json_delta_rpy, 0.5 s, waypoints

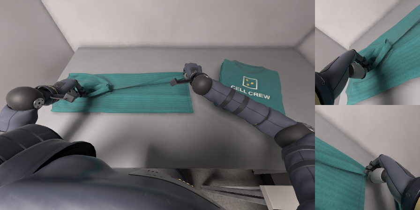R 611 17 36, 41 12 -90, 87 26 43, 0, tips 13 56 118, 20 55 125, 2 57 125, -12 51 122, -27 53 109. L 334 456 49, 20 5 -98, -94 -28 -20, 0, tips 14 -51 120, 22 -55 126, 4 -51 124, -13 -47 122, -27 -49 109. Base. Head 17 57. Camera 117 21 491, 52 16 -84, 29 -96 0

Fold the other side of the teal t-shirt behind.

{"right": {"position": {"x": -0.9, "y": -0.2, "z": -0.1}, "thumb": {"thumb_x": 6.1, "thumb_y": 19.8, "thumb_z": -13.0}, "index": {"index_x": -0.4, "index_y": -19.2, "index_z": -9.4}, "middle": {"middle_x": 3.1, "middle_y": -11.5, "middle_z": -5.4}, "ring": {"ring_x": 0.0, "ring_y": -0.1, "ring_z": 0.0}, "little": {"little_x": 0.1, "little_y": 0.0, "little_z": 0.0}}, "left": {"position": {"x": -2.5, "y": -1.2, "z": 1.7}, "rotation": {"roll": -0.4, "pitch": 1.4, "yaw": 0.0}, "thumb": {"thumb_x": 5.6, "thumb_y": -24.7, "thumb_z": -15.9}, "index": {"index_x": -2.2, "index_y": 23.9, "index_z": -11.7}, "middle": {"middle_x": 0.0, "middle_y": 7.6, "middle_z": -4.3}, "ring": {"ring_x": 0.0, "ring_y": 0.1, "ring_z": 0.0}, "little": {"little_x": -0.8, "little_y": -0.9, "little_z": 0.0}}, "base": {"forward": 0.1, "left": 0.0, "turn_left": 0.0}, "head": {"pan": -0.1, "tilt": 0.0}}
